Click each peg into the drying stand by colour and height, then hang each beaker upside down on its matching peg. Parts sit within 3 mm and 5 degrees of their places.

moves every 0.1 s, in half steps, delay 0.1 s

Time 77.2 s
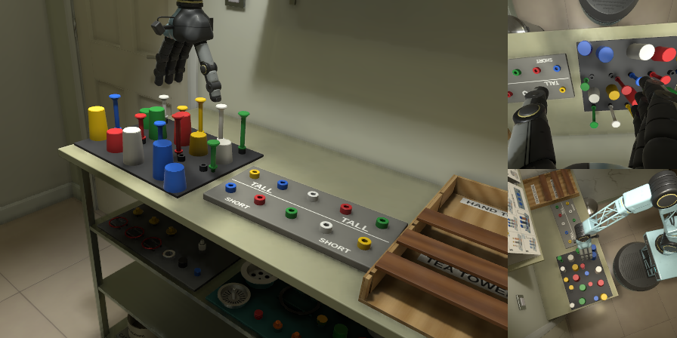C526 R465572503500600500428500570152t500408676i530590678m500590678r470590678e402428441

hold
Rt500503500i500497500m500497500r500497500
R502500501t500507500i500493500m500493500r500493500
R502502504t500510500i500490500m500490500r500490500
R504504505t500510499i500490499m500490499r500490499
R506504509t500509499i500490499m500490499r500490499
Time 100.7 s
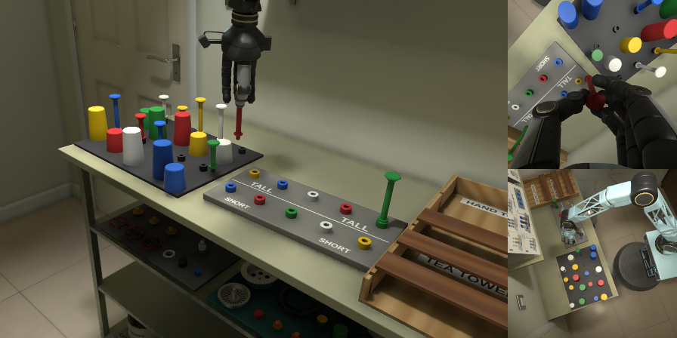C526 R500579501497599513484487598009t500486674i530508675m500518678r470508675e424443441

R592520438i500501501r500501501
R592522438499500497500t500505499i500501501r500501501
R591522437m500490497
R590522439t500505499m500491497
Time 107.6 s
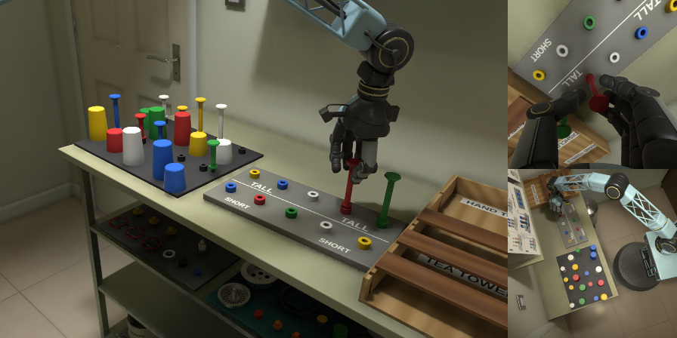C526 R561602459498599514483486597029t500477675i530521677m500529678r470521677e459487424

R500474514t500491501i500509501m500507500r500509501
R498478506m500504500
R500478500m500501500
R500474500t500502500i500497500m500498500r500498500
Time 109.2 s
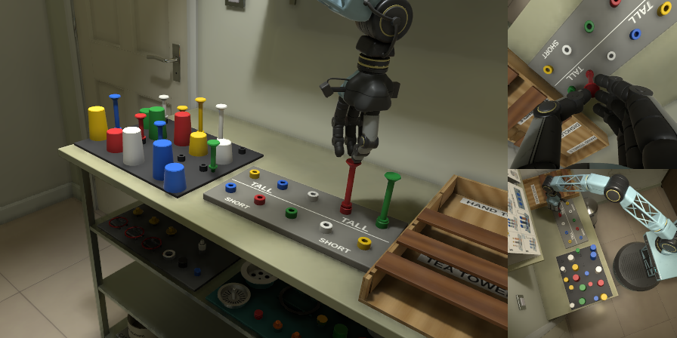C526 R561591461499600505483495598004t500486675i530512678m500514678r470512678e456482430

R498512499m500499500r500501500
R501516498
R501522498
R500526500t500497502
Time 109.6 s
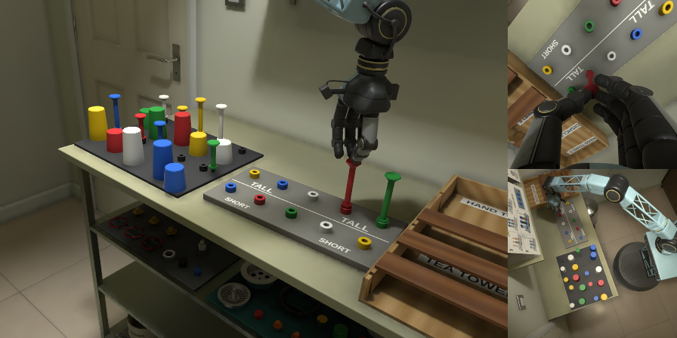C526 R561592461499600505483495598002t500487674i530513678m500513678r470513678e457483431

R499528502t500495503
R499528502t500494503
R500524500t500494503
R499522502t500493504
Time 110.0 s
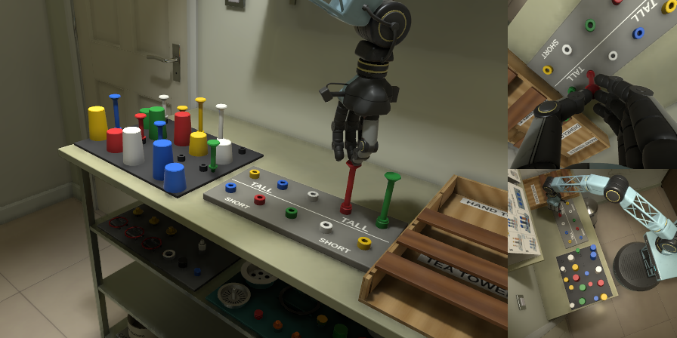C526 R561593460499600505483495598001t500488674i530513678m500513678r470513678e457483431

Rt500492504
hold
Rt500491504
Rt500491505
Rt500490505
Rt500490505
R499520502t500490505
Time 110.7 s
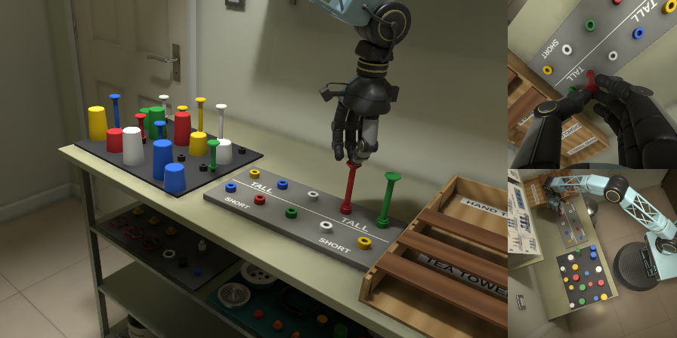C526 R561593461499600504483496598003t500487675i530513678m500513678r470513678e457483431

R500504500t500489505
R500482500
R496460502
R488440511t500499500
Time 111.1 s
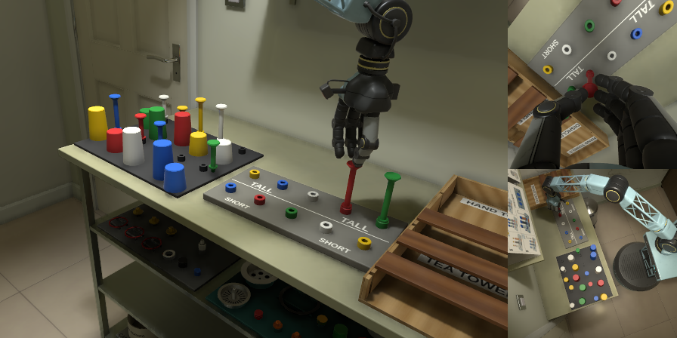C526 R561590461499600505483495598012t500477679i530513678m500513678r470513678e456481431

R472434532501498498500t500506497
R456440553500496500500i500502500m500501500r500501500
R440456571500492500500t500501497i500505500m500505500r500504500
R430472583502490501500t500495498i500508500m500508500r500508500
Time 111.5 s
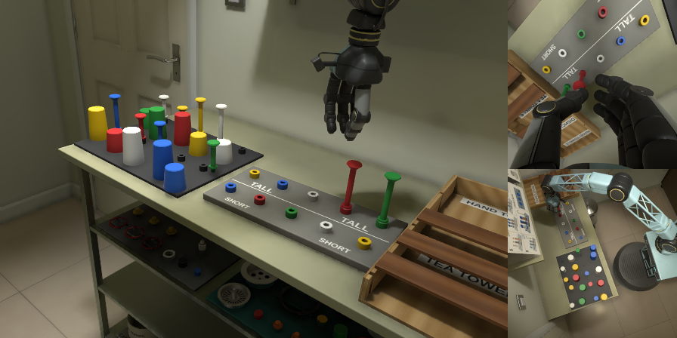C526 R553578471499600505480495598008t500482677i530514678m500514678r470514678e449470434

R426490588502488501500t500491499i500510500m500510500r500510500
R426504588502488501500t500489500i500511500m500511500r500511500
R426514588503488502500t500488500i500512500m500512500r500512500
R426516588503486502500
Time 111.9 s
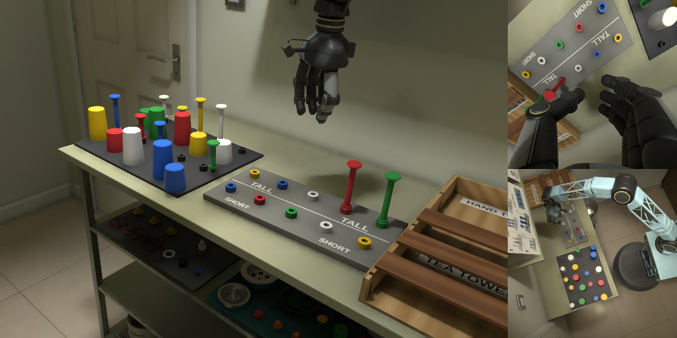C526 R538578489499600506472493596032t500471676i530527678m500527678r470527678e442462440

R427520586503484502500
R427522586503484502500
R427522586503486502500
R427522586502486501500
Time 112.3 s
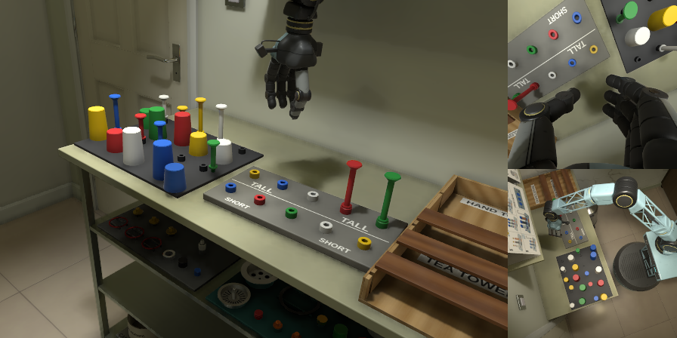C526 R522582507497600508462491592042t500466676i530532678m500532678r470532678e438458446

R427522586502484501500
R426520588503484502500
R427520586503486502500
R426520585502486501500
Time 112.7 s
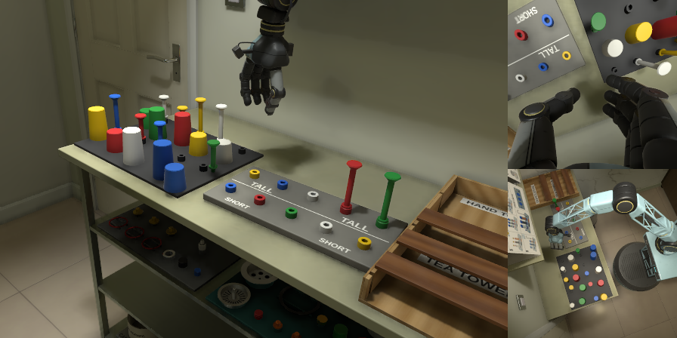C526 R507586525495599509452490587042t500466676i530532678m500532678r470532678e435458454

R426518588502486501500
R426518588503486502500
R429518585503488502500
R432518580502490501500
